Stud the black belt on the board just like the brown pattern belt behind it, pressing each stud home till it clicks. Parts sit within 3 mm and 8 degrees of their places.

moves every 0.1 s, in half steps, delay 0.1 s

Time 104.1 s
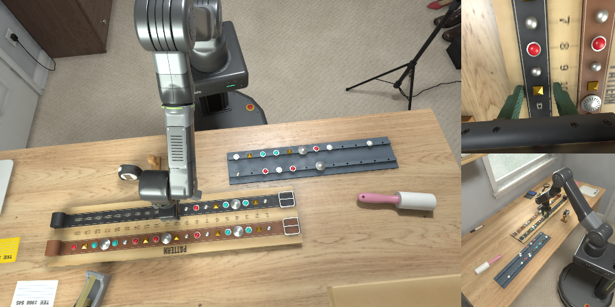C564 R445726305500600500509500400046e464596362

R503468504
R520452509
R543446514
R571456524
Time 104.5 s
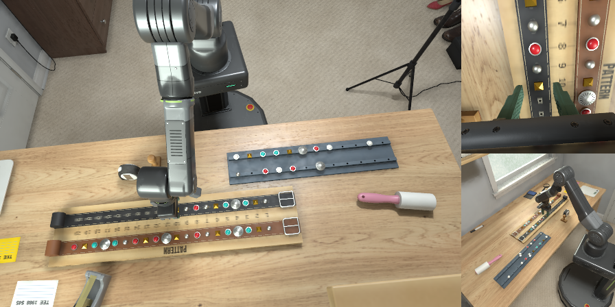C564 R448719306500600500509500400046e467590367

R591472528
R601486532
R603494532
R603498532
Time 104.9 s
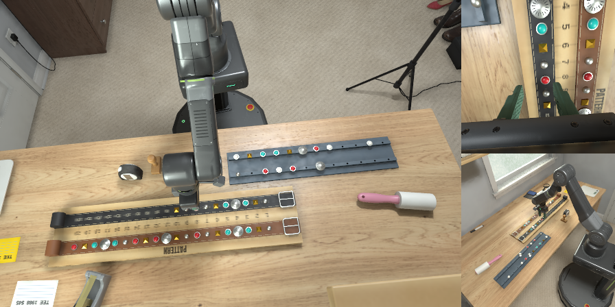C564 R467714312500600500509500400046e478585373

R601498532
R602500534
R604500534
R603498532
